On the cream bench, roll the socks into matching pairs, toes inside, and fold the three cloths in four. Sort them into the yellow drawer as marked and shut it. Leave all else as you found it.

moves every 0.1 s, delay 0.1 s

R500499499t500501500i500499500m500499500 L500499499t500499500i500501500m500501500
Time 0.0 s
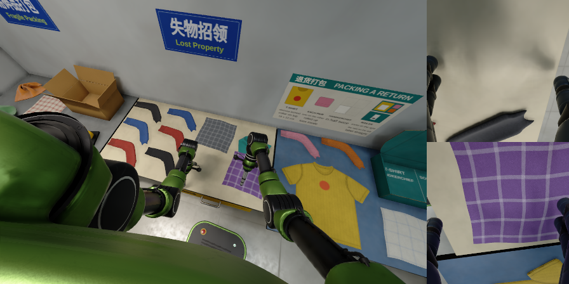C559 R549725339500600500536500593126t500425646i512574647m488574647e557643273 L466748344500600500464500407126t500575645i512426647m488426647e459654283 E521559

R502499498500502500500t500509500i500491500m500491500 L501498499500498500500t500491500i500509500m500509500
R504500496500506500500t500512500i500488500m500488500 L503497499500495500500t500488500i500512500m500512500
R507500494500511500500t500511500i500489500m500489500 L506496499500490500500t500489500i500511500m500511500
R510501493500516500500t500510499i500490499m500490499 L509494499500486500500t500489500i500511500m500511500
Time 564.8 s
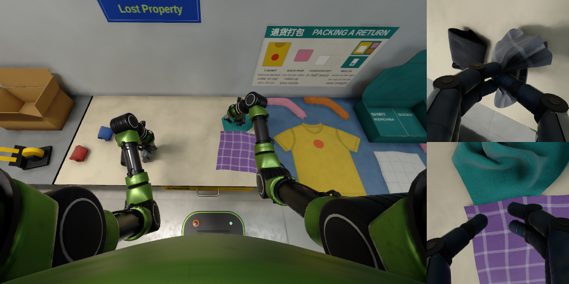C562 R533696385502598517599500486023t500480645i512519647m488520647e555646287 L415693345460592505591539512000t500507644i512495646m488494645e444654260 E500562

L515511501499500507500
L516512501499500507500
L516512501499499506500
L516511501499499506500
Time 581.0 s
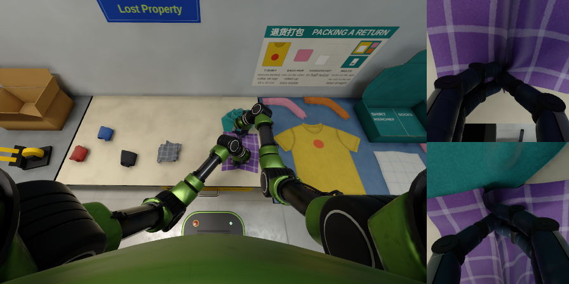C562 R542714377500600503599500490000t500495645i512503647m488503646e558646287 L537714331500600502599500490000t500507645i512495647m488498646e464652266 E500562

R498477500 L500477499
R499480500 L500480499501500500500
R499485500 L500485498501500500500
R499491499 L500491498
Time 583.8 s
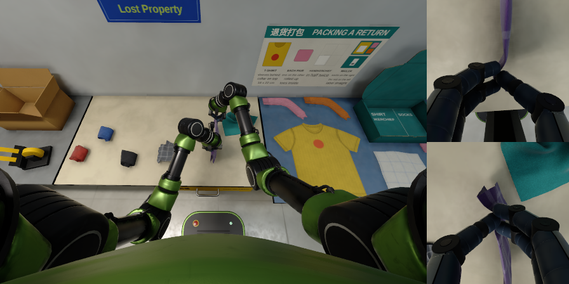C562 R508687386502600509599500483000t500494645i512503647m488504646e546641294 L501687342503598517598500482000t500506646i512494647m488497646e452655257 E500562

R473498507501502500500 L471499507
R473499506501502501500 L471500507502502501500
R474499506502502501500 L471500507502502501500
R474501506 L471501507502502502500
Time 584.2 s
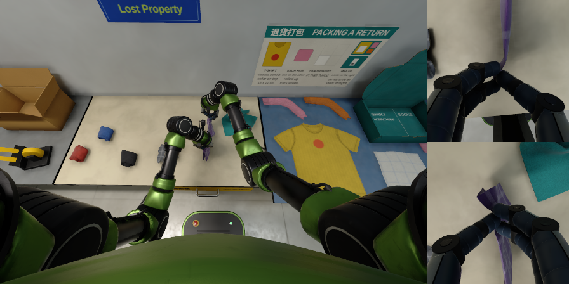C562 R499687389502599510598500481000t500494645i512503647m488504646e542638297 L490687345504598519598500480000t500506646i512494647m488497646e451655257 E500562

R474501507502502502500 L471501507502501502500
R474501507 L471501507502501502500
R474501506502502502500 L472501507502502502500
R474501506502502502500 L472502507503502502500
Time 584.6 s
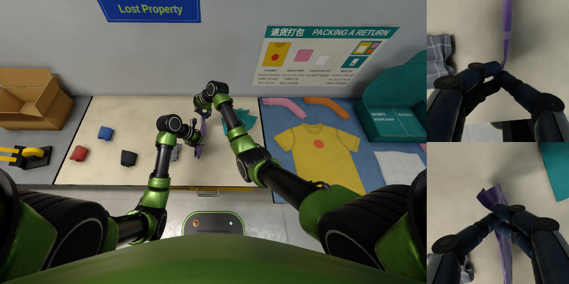C562 R490687392500599512598502479000t500495645i512503647m488504646e538636300 L480687348502598521598502479000t500506646i512494647m488497646e450655257 E500562

R474501506502502502500 L472502507
R475501506 L471502507502502501500
R475501506501502502500 L471501507502502502500
R474501506502502502500 L471501508503502502500
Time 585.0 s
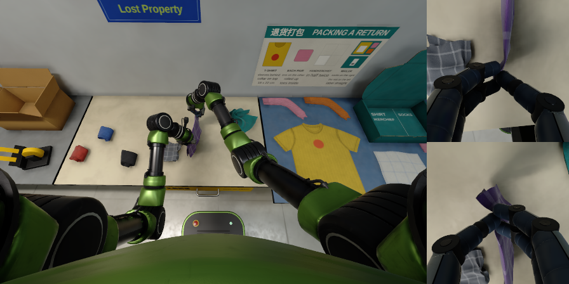C562 R480688394499599513597504477000t500495645i512503647m488504646e534632303 L470688350502597524597504476000t500506646i512494647m488497646e449655257 E500562

R475501506502502502500 L473501507
R479500505 L477501506502501502500
R485500504501501501500 L483500504
R491500501 L490500502501501501500
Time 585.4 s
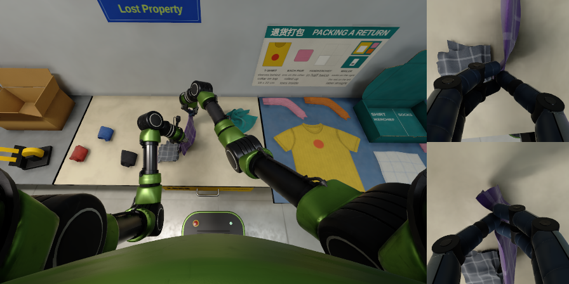C562 R472689397497599515597506475000t500495645i512503647m488504646e529627306 L461689353501596526597506475000t500506646i512494647m488497646e448655259 E500562

hold
R500499499
hold
hold
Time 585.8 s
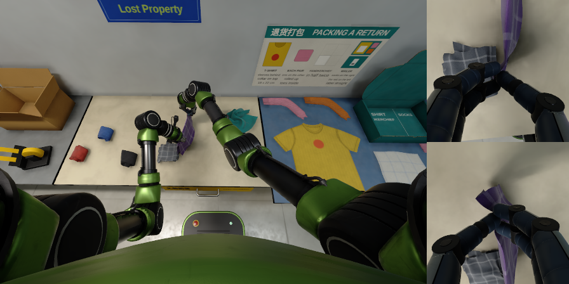C562 R470689397497599515597507475000t500495645i512503647m488504646e528626307 L459689354500596527596507474000t500506646i512494647m488497646e447654259 E500562

hold
hold
hold
R502499499 L502499499
hold
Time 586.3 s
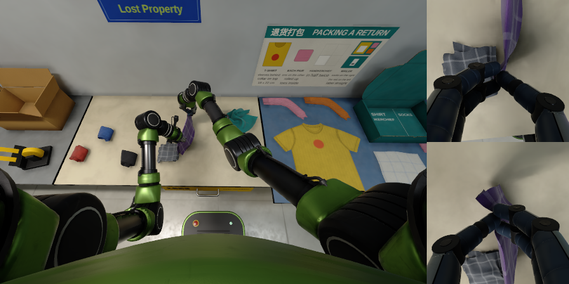C562 R470689397497599515597507475000t500495645i512503647m488504646e528626307 L459689354500596527596507474000t500506646i512494647m488497646e447654259 E500562

hold
hold
hold
hold
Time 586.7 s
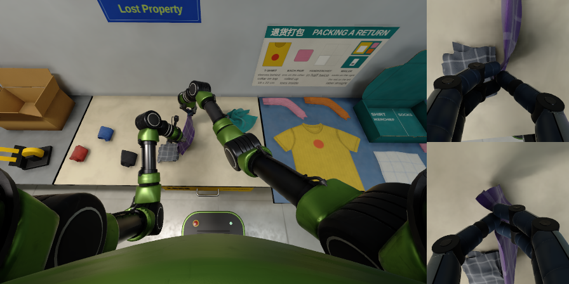C562 R471689397497599515597507475000t500495645i512503647m488504646e528626307 L459689354500596527596507474000t500506646i512494647m488497646e447654259 E500562

hold
hold
hold
hold
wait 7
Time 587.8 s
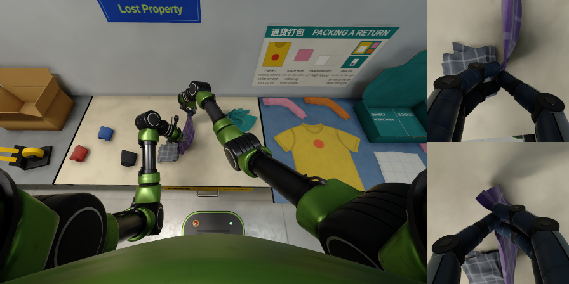C562 R471689397497599515597507475000t500495645i512503647m488504646e528626307 L459689354500596527596507474000t500506646i512494647m488497646e447654259 E500562

hold
hold
hold
hold
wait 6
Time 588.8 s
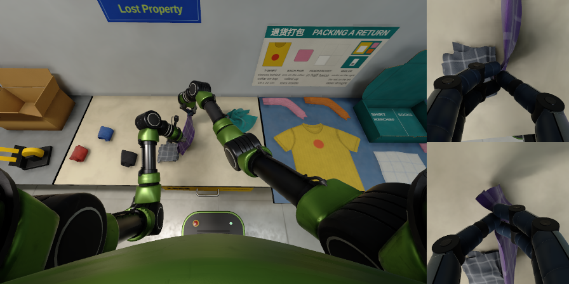C562 R471689397497599515597507475000t500495645i512503647m488504646e528626307 L459689354500596527596507474000t500506646i512494647m488497646e447654259 E500562

hold
hold
hold
hold
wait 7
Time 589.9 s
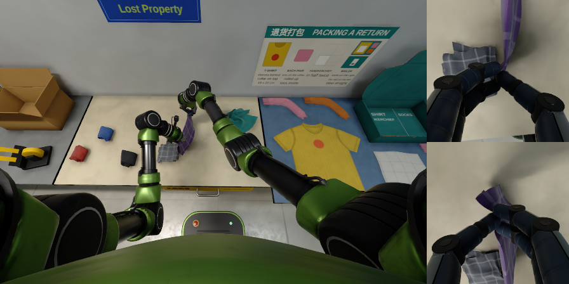C562 R471689397497599515597507475000t500495645i512503647m488504646e528626307 L459689354500596527596507474000t500506646i512495647m488497646e447654259 E500562

hold
hold
hold
hold
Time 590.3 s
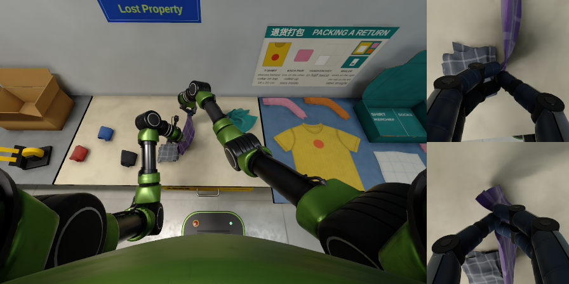C562 R471689397497599515597507475000t500495645i512503647m488504646e528626307 L459689354500596527596507474000t500506646i512495647m488497646e447654259 E500562

hold
hold
hold
hold
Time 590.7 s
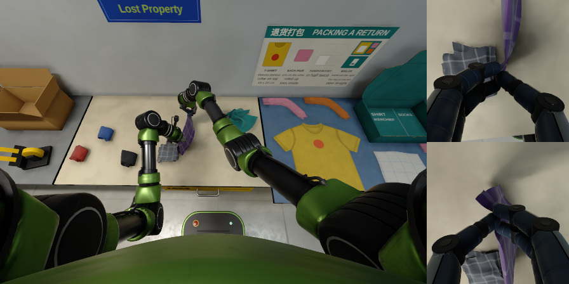C562 R471689397497599515597507475000t500495645i512503647m488504646e528626307 L459689354500596527596507474000t500506646i512495647m488497646e447654259 E500562

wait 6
R504500498500501501500 L504501498500500502500
R507502497501503503500 L507503497500500504500
R512506495501505505500 L512506496500500506500
R515508495502506507500 L515508495501500508500
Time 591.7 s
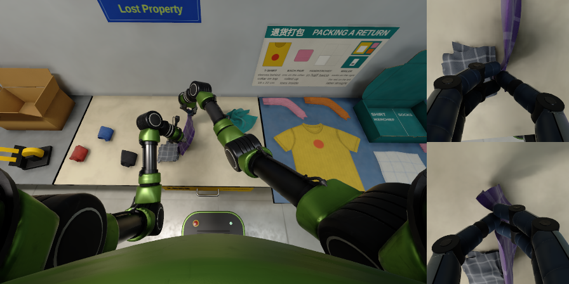C562 R471689397496599515596508474000t500495645i512503647m488504646e529627306 L460689354498596527596509474000t500506646i512495647m488497646e448654259 E500562

R517509494501507507500 L517509495501500509500
R517510495501507507500 L517509495501500509500
R516510495501507507500 L517510495501500509500
R516511495502506506500 L516511495501500508500
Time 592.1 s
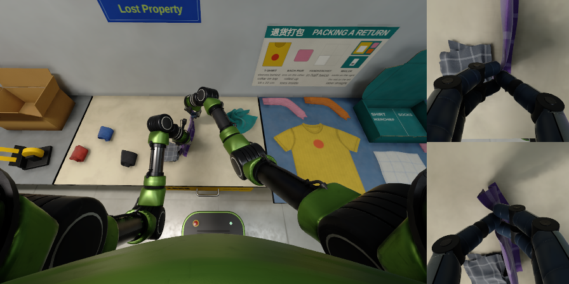C562 R476692396489598517593516466000t500495645i512504647m488504646e534633301 L465693352489595527595519474000t500506646i512495647m488497646e449655257 E500562

R516511495502504506500 L516512495501500507500
R515512495502503505500 L515512495501499507500
R515512495501502505500 L515512495501499507500
R515512496501502505500 L515512495501499506500
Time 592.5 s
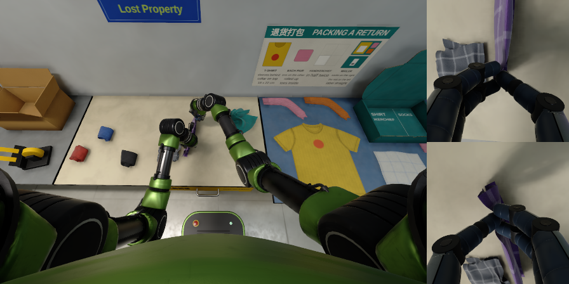C562 R481697394483597520589523461000t500495645i512504647m488504646e538638296 L470697351479594528593528475000t500506646i512495647m488497646e450655256 E500562

R515513495501502505500 L515512495501500506500
R514513496501502504500 L514513495501500506500
R514513495501502504500 L514512495501500506500
R514512496501502504500 L514513495501500506500
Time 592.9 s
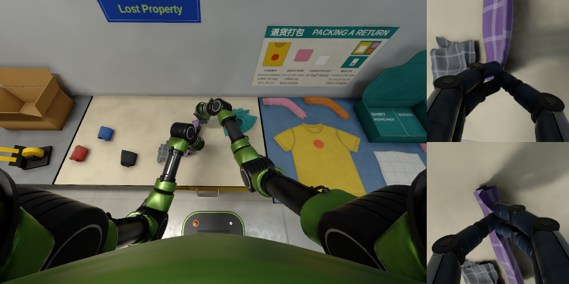C562 R486701393478595521587529460000t500495645i512504647m488504646e542641293 L475701350472591529590536476000t500506646i512495647m488497646e450655255 E500562

R515512495502502505500 L515512496501500506500
R515513495502501505500 L515513495500500506500
R514513495501501505500 L514513495500499506500
R514513496501502504500 L514513495501499506500
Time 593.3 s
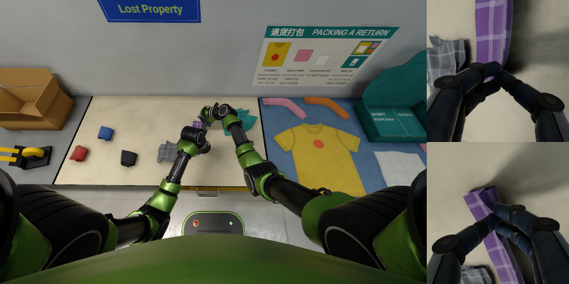C562 R491706392473593524584534458000t500495645i512504647m488504646e545644290 L480706348465589530587543477000t500506646i512495647m488497646e452655256 E500562

R514512496501502504500 L514512496501500506500
R514511496501502504500 L515512496501500506500
R515511495501502505500 L515511495501500506500
R515511495501501504500 L516511495501500506500
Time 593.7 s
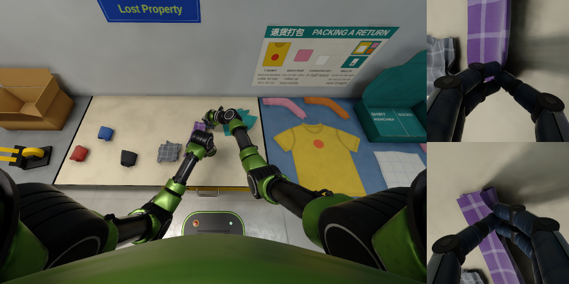C562 R496711391469592525581539457000t500495645i512504647m488504646e548645288 L484711347458585530584549477000t500506646i512495647m488497646e453655257 E500562

R516511495501501503500 L516510494500500505500
R516509495501500502500 L516510495500499504500
R516509495500500502500i500486493 L516509495500499504500
R516508495500500502500 L516508495500500504500
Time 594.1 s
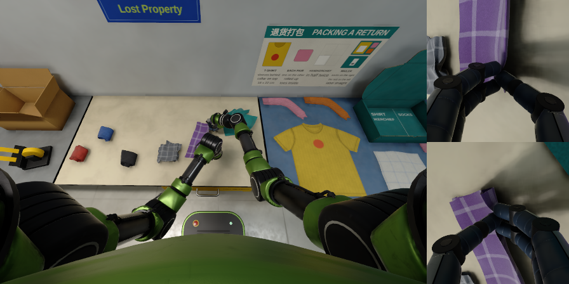C562 R501715389465590526579543457000t500495645i512504647m488504646e550646286 L490715346452582530581555478000t500506646i512495647m488497646e456654260 E500562

R514506496500500502500 L514506495500500503500
R511504496 L511504496501500502500
L506503497
R502501498
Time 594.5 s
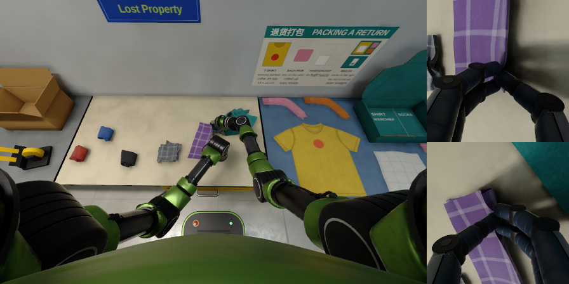C562 R506717388463589526578545457000t500495645i512504647m488504646e552647285 L495717344448580530578559479000t500506646i512495647m488497646e459653262 E500562

hold
hold
R500499500
hold
hold
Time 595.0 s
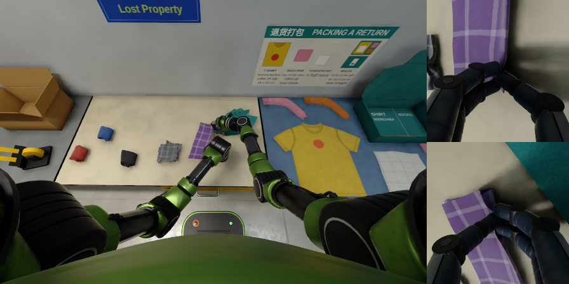C562 R507718388463589526578545457000t500495645i512504647m488504646e553647285 L495718344448580531578559479000t500506646i512495647m488497646e459653262 E500562

hold
R499499500 L499499498
hold
hold
L499500499
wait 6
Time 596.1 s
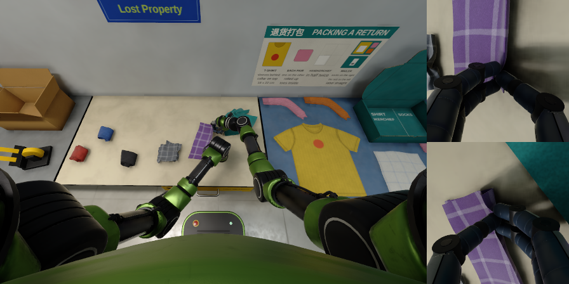C562 R507718388463589526578545457000t500495645i512504647m488504646e553647285 L495718344448580531578559479000t500506646i512495647m488497646e459654262 E500562

hold
L500499499
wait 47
R501498498500500499500i500487494m500489495 L501498499499500499500t500485492i500513494m500511495
R502497498499500498500t500506495i500495496m500497497 L502497498499500497500t500493495i500505496m500503497
R502496498499500497500t500492499i500509499m500509500 L502496498498500496500t500507499i500492499m500490500
R502497497498500497500t500483500i500516499m500517500 L502497498498501495500t500516500i500484500m500483500
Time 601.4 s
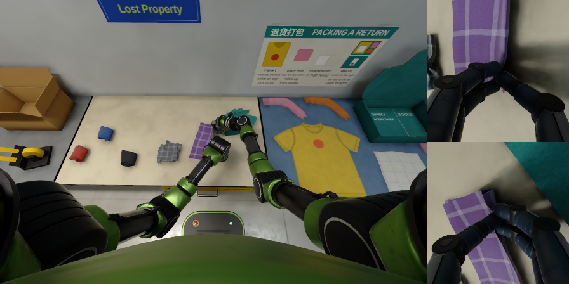C562 R507717388464590526579544457000t500495645i512504647m488505646e553647285 L495717344450581530579557478000t500506645i512494647m488497646e459654262 E500562

R502497497498500497500t500481501i500519500m500518500 L502497499498501496500t500518501i500483500m500481501
R503497497498500497500t500487501i500513500m500512500 L503497498499501496500t500513501i500488501
R503497497498500497500i500506500m500505500 L503496498499500496500t500505500m500494500
R503497497498500497500t500499500 L503496498499500495500
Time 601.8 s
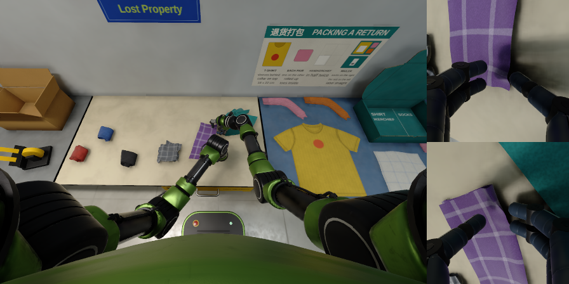C562 R508716387468592523580540456028t500477645i512521646m488521646e553647284 L497716344454584529582553476027t500523646i512479647m488478647e458654261 E500562

R503497497498500496500 L503496499498500495500
R502497497498500496500 L503497499498501495500
R501498498498500497500 L502498499498501496500
R501497499498500497500 L501497498499501496500
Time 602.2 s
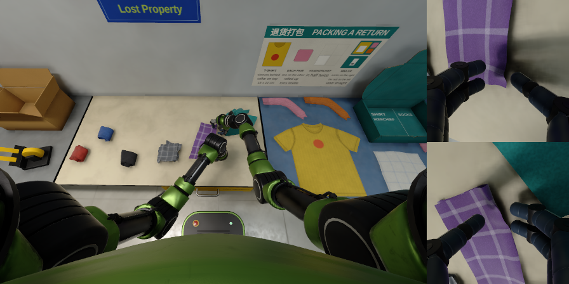C562 R509716386472594521582535455028t500476645i512522646m488522646e552647284 L498715343459587527585547475028t500523645i512478647m488478646e457654261 E500562

R502492499 L501492498
R503485499 L502486499
R506477498 L502478499
R509470499501500499500 L500473500500499499500
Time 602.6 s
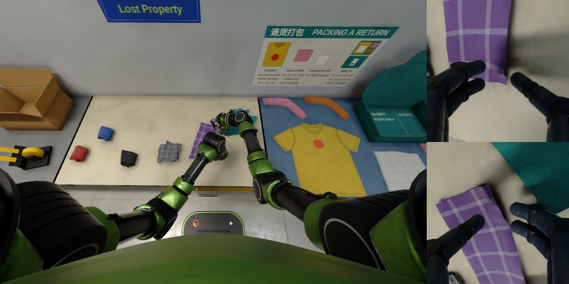C562 R510713386474594520583533454028t500476645i512522646m488522646e552647284 L498712343462589527586544474028t500523645i512478647m488478646e457654260 E500562

R511471499504498496500 L495475501499494496500
R512474500507497493500 L490480503499488493500
R514479500509495491500 L485486504499484491500
R515481500510495489500 L482489505499483490500
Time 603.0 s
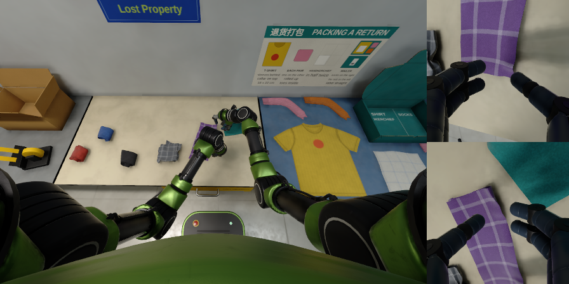C562 R514703386478595524585530458028t500476645i512522646m488522646e553649280 L497704344465591523590539481028t500523645i512478647m488478646e456654261 E500562

R516481500510494489500 L480491505499483490500
R516481500510494489500 L479491505500483490500
R517482500511494489500 L478491505500482490500
R518482501511495489500 L478492505499482490500
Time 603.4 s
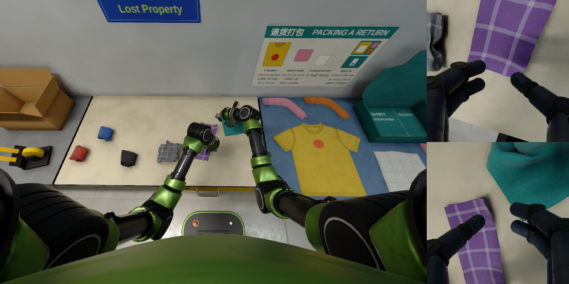C562 R520697387489593535592523468028t500476645i512522646m488522646e554650276 L490701346473595515596527501028t500523645i512478647m488478646e454654259 E500562

R519482501511495489500 L475492506499482490500
R521481501510495489500 L472492507499483490500
R523481501510494489500 L468493507500483490500
R526481502510494489500 L465494508500483490500
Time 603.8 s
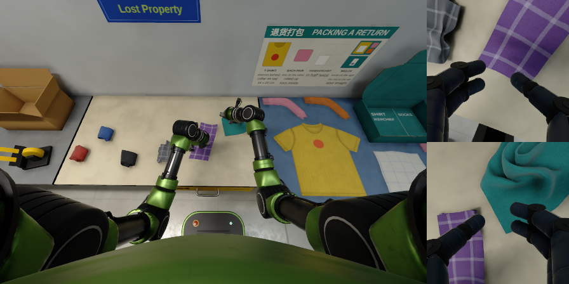C562 R528690388498589546596514476028t500476645i512522646m488522646e555652273 L481699348483598508596515522028t500523645i512478647m488478646e451655257 E500562

R527481502510494489500 L463494508500482490500
R527482503510495490500 L463495507499483491500
R523485502509496491500 L469496506499486492500
R518488501507497493500 L476497505500489494500
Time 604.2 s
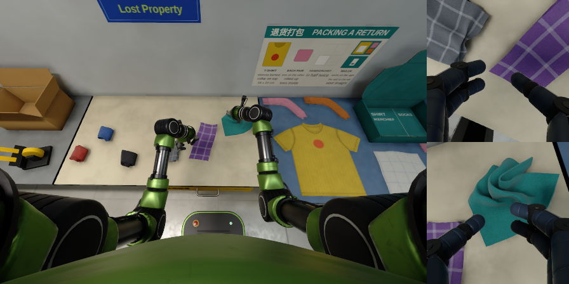C562 R537684389505582557599504484028t500476645i512522646m488522646e557652270 L469697351494600505591504541028t500523645i512478647m488478646e449655256 E500562

R511492500 L486497503
L494498500500497499500
L499499499
hold
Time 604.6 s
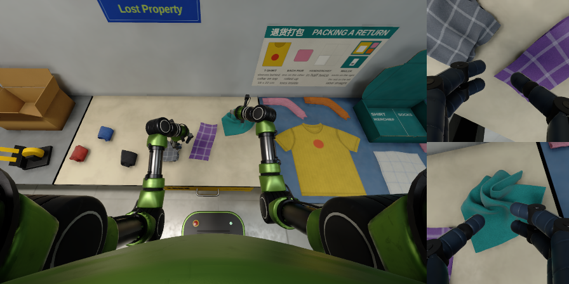C562 R541681390508579561599500487028t500476645i512522646m488522646e557653268 L464696352498600505588500548028t500523645i512478647m488478646e448655256 E500562

hold
B501496500
B504486500
B507471500
B510458500
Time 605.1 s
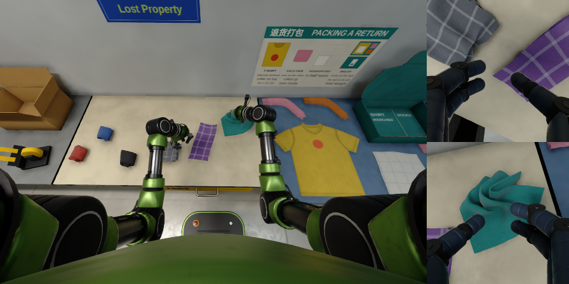C562 R542681390509579561599500486028t500476645i512522646m488522646e559653269 L465696353498600505588500548028t500523645i512478647m488478646e450655256 E500562

B513449500
B515445500
B514447500
B512453500
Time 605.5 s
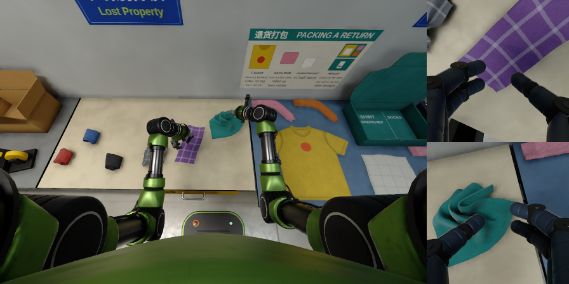C562 R541682390508579561599500486028t500476645i512522646m488522646e557653269 L464696353497600504588500548028t500523645i512478647m488478646e448655256 E500562

B509464500
B505478500
hold
hold
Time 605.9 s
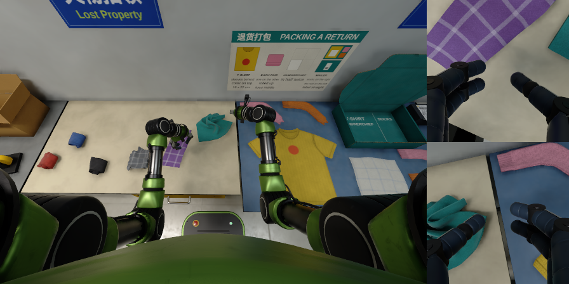C562 R539682389508579561599501486028t500476645i512522646m488522646e555653267 L462696352497600504588501548028t500523645i512478647m488478646e446655255 E500562

hold
hold
hold
hold
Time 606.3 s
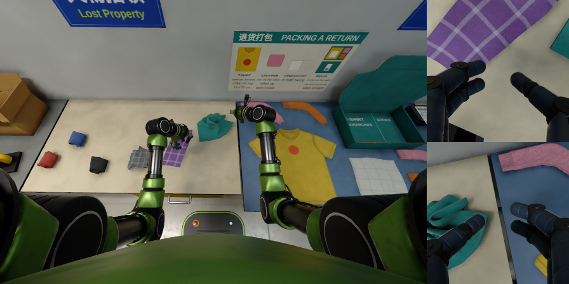C562 R541681390508579561599500486028t500476645i512522646m488522646e559653269 L465696352498600505588500548028t500523645i512478647m488478646e449655256 E500562

hold
hold
hold
hold
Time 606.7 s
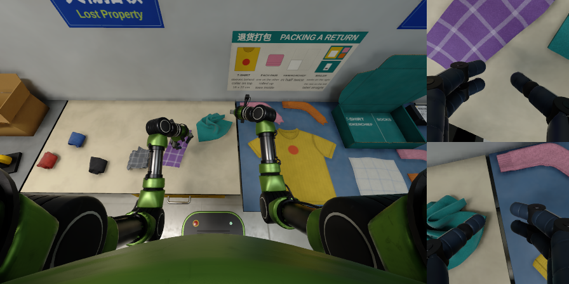C562 R541681390508579561599500486028t500476645i512522646m488522646e557653268 L464696352497600504588500548028t500523645i512478647m488478646e448655256 E500562

hold
hold
L499501500500497500500t500502500i500498500m500498500
L496503501500493500500t500507500i500493500m500493500
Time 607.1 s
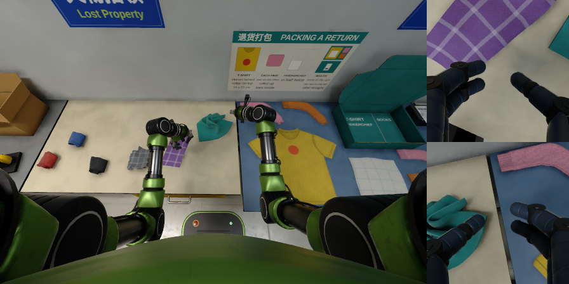C562 R541681390508579561599500486028t500476645i512522646m488522646e557653268 L464696352497600504588500548028t500523645i512478647m488478646e448655256 E500562

L493506502500488499500
L491508503500484499500
L490510503499481499500
L490510503499480499500
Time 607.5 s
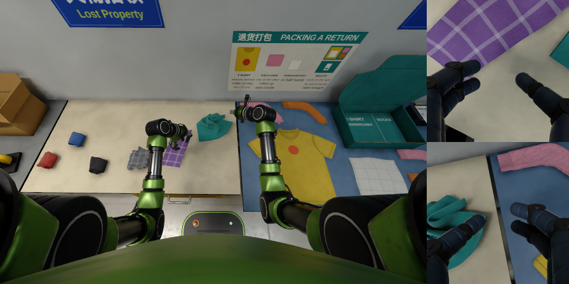C562 R541681390508579561599500486028t500476645i512522646m488522646e557653268 L462698353498600504581500559041t500530645i512472647m488472646e448655255 E500562

L490510504500480499500
L490510504500481499500
L490510504500481499500
L490510503500481500500
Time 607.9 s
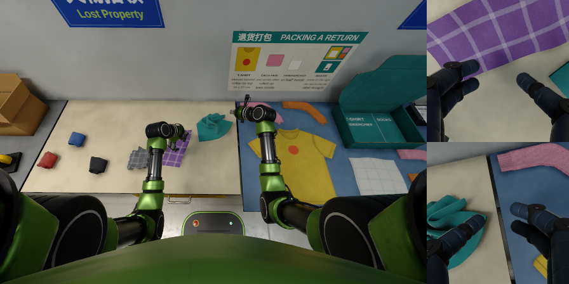C562 R541681390508579561599500486028t500476645i512522646m488522646e557653268 L458702355498600502564499577042t500530645i512471647m488471646e448655254 E500562

L490510503500481500500
L490510503499481500500
L491510504499481499500
L491511504500481499500
